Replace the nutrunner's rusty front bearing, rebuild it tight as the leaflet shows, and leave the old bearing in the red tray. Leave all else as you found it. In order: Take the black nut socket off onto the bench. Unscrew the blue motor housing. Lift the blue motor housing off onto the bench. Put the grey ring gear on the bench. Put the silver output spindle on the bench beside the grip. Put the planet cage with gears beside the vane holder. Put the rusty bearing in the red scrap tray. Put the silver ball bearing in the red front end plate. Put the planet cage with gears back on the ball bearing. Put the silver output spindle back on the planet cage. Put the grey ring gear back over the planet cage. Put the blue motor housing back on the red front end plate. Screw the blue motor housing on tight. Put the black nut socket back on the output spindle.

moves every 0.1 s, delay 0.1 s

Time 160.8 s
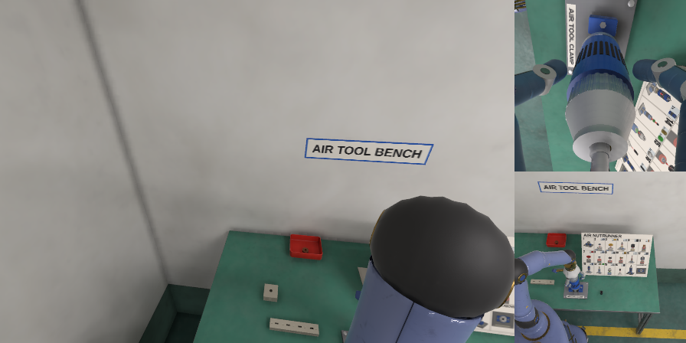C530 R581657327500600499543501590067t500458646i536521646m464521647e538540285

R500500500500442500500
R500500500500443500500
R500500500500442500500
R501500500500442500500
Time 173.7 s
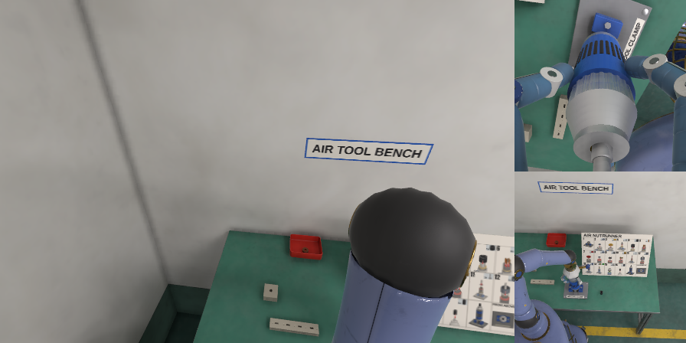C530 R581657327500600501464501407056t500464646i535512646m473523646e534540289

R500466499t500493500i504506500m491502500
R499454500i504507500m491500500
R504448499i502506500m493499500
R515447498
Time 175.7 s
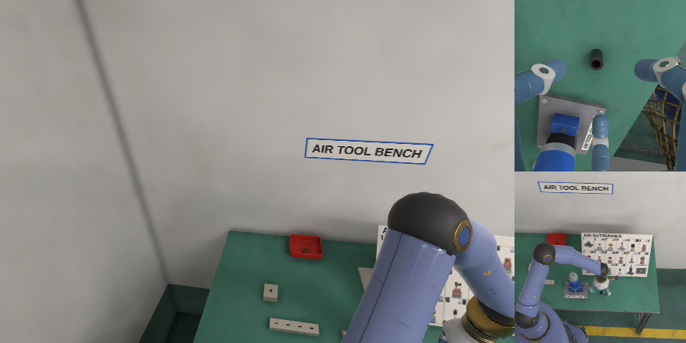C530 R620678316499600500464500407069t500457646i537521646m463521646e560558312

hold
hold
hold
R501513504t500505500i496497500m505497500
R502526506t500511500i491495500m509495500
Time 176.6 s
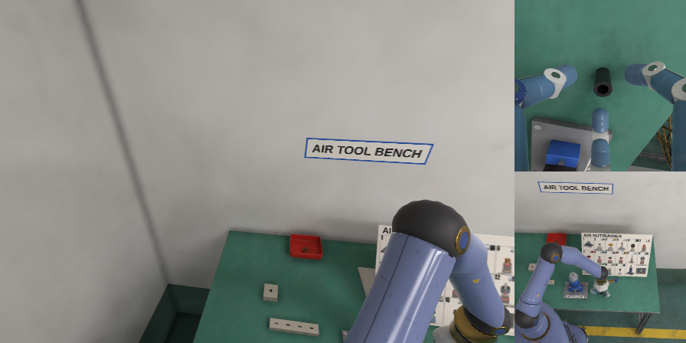C530 R620690318500600500464500407047t500469646i528516646m473516646e567566317

Rt500503500i497498500m503498500
hold
Rt500499501i500500501m499500501
Rt500503499i496498499m504498499
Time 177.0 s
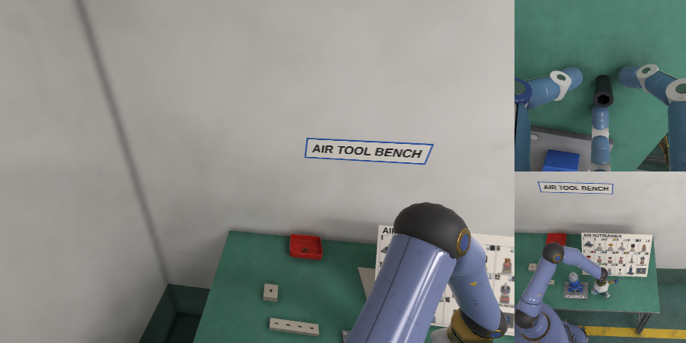C530 R621692318501600500464501407038t500473646i524514646m477513646e568567317

Rt500502500i499499500m502499500
R500500499t500504500i496498500m504498500
R501499498t500503501
R501499498t500504501i497498501m503498501
Rt500504500i497498500m504498500
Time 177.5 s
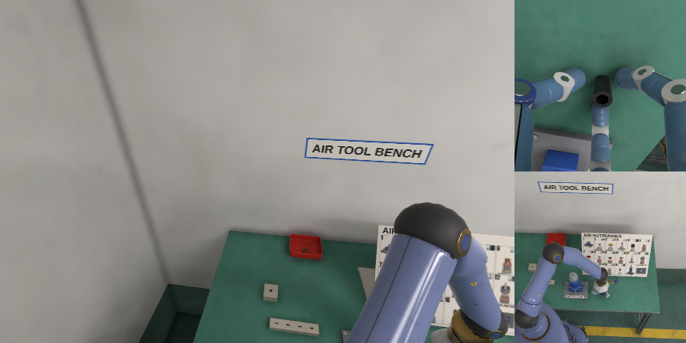C530 R621692318501600500464501407032t500476646i521512646m480512646e568567317

Rt500505500i496498500m504498500
Rt500506500i495497500m505497500
Rt500505500
R500500501t500505500i496498500m504498500
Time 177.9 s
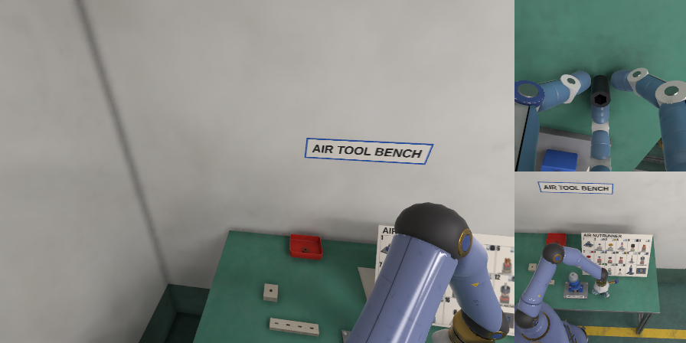C530 R621692317501600501464501407021t500482647i517510647m484509647e568567317

R500500501500499500500t500505500i495497500m501500500
Rt500500499
Rt500506497i492495496m509494496
R499499499t500511494i486492491m516490491
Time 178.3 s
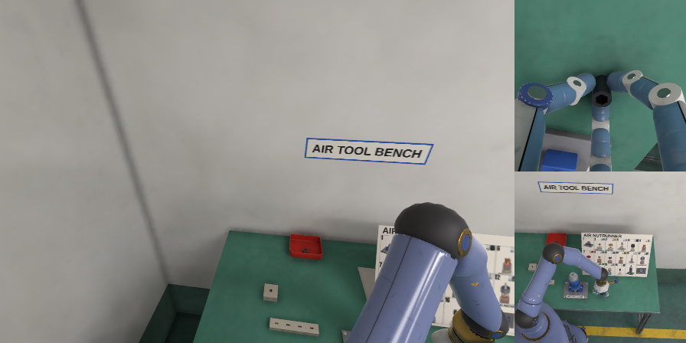C530 R621692317501600500465501406015t500486647i514508648m485509647e568567317

R499491498t500513494i485492490m517490490
R500480498t500512494e492487492
R500467499
R500457500i486493492
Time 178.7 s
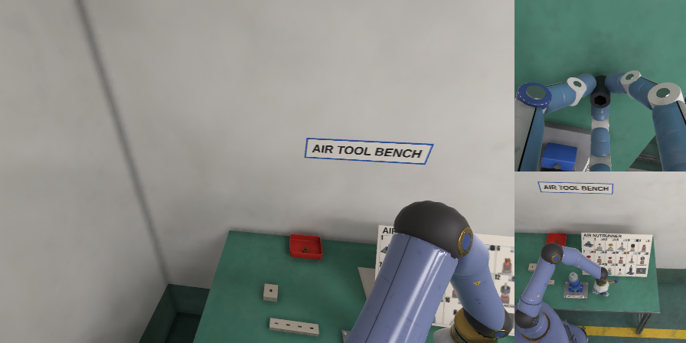C530 R621688317501600501465501406012t500487646i513507646m487507647e566564315

R499451501t500512494i485493491m517490490
R497449500t500514493i483491489m519489488
R496446501t500515492i481490488m521488487
R495444502t500516491i480490487m522487485
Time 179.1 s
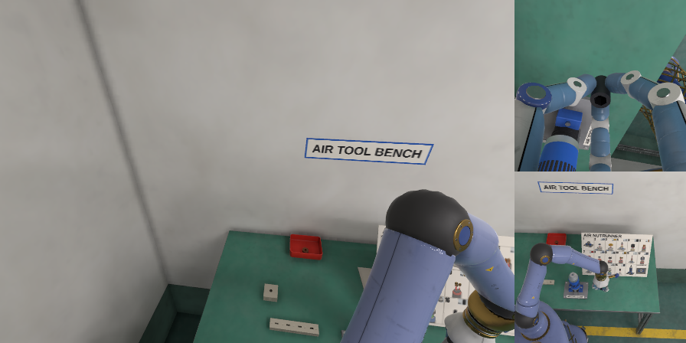C530 R620669317501600501465501406012t500487646i512507646m487508647e557555310

R493443504
R489444505
R485446506
R480447506
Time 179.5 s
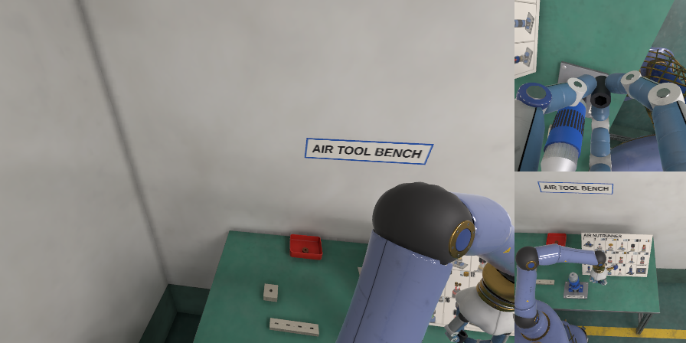C530 R617646318501600501465502406011t500488646i512507646m487508646e546546300

R474452507
R467459508
R457474510
R448489512
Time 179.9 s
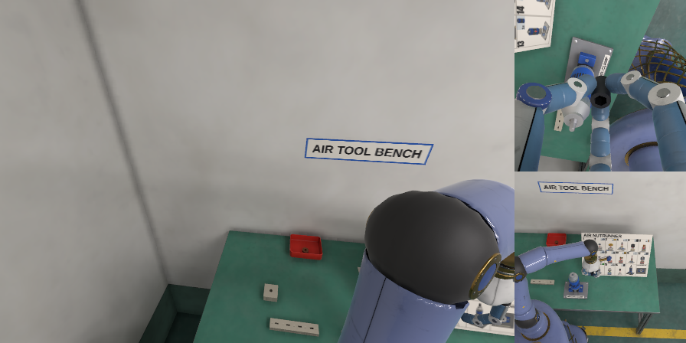C530 R607626321502600501465502406011t500488646i512507646m487508646e537540285

R448501513
R454506511
R467511508
R480514505
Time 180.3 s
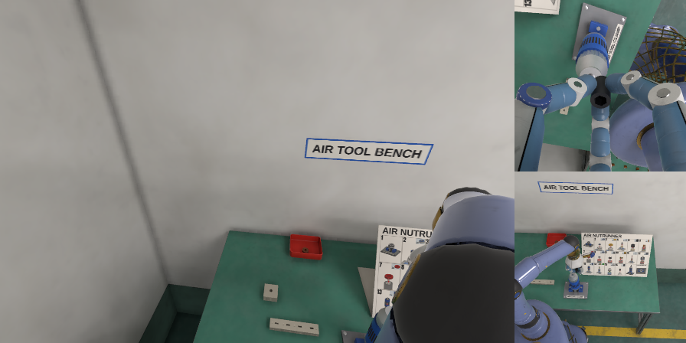C530 R587625325502600501465501406011t500488646i512507646m487508646e534538267

R491510503
Rt500513494i483492490m519488488
Rt500511494i484493491m517489489
R500500500t500510495i485494492m516490490
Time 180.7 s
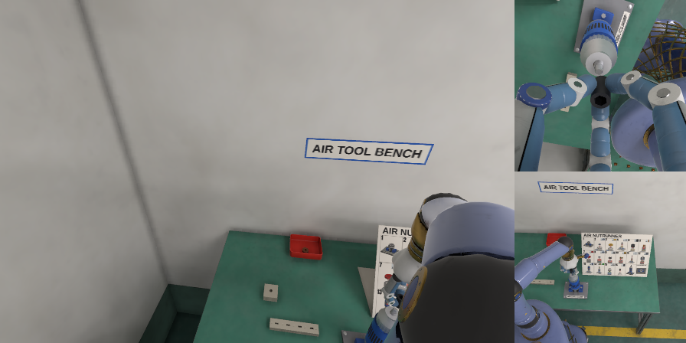C530 R581629327501600500465501406012t500487646i512507646m487508647e534538266

hold
R501501501
R501503502
R501504502
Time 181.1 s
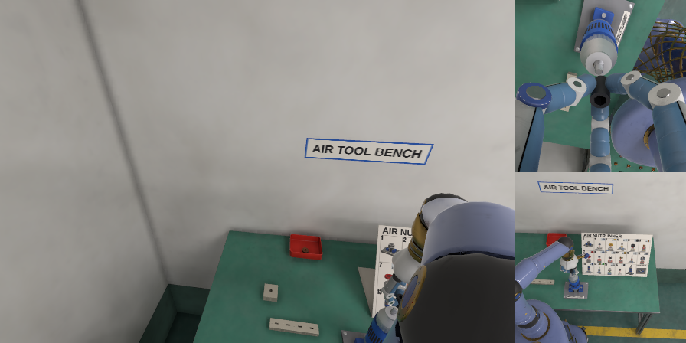C530 R581629327501600500465501406012t500487646i512507646m487507647e534538267

R500505502
R500505502
R500505501
R500505500
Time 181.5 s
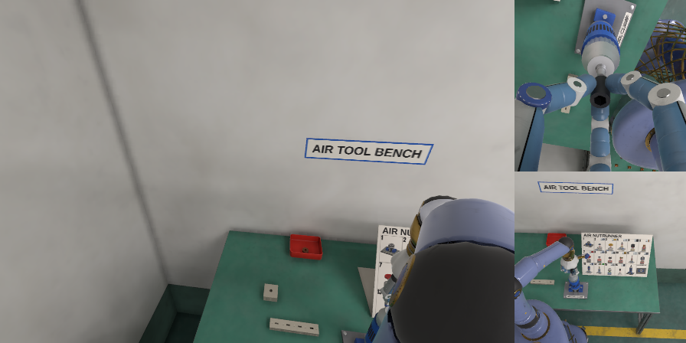C530 R582631328501600500465501406012t500487646i512507646m487507647e534538269

R500505500
R500504500
R500504500
R500505500
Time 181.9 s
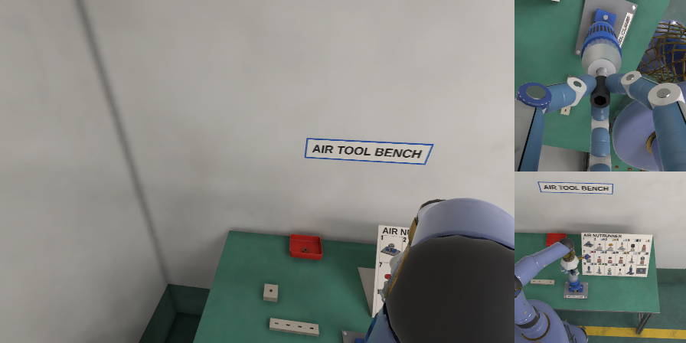C530 R582633328501600500465501406012t500487646i512507646m487507647e534538270

R500506500
R500506500
R500505500
R500506501t499512494i484493491m518489489
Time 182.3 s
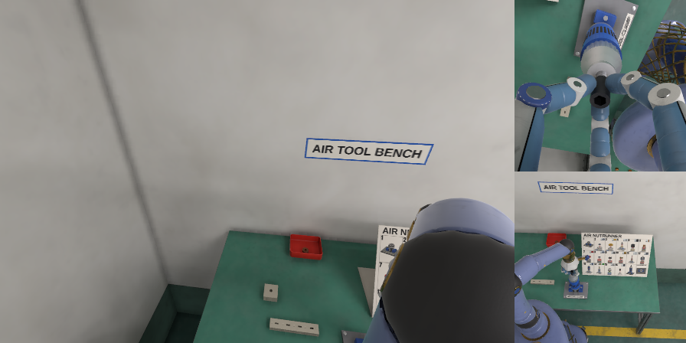C530 R582635328501600500465501406012t500487646i512507646m487507647e534538272

R500507500t499514493i482492489m520488487
R500508500t499515491i480490487m522487485
R500508500
Rt499515492
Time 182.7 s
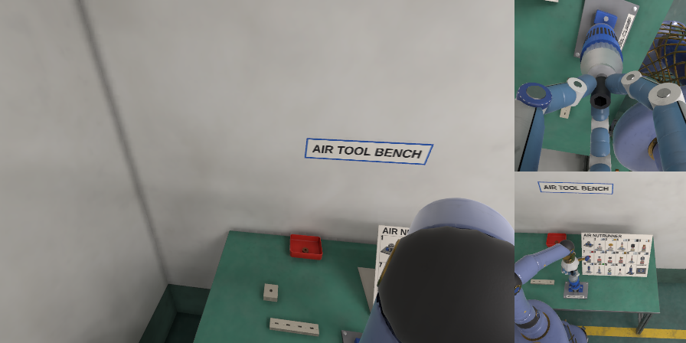C530 R582637328501600501465501406011t500487646i512507646m487507646e534538273

hold
R501504500
hold
hold
